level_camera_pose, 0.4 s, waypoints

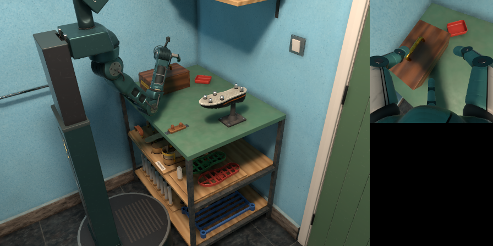R -129 701 1713, 19 69 70, 58 49 -65, 103, tips 0 -60 153, 52 30 153, -52 30 152. Base. Camera 913, -3 55 84, 100 5 0
R468675678519569570558549435103t500500500i500500500m500500500 B500500500

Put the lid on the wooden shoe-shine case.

R468676678519569570558549435104
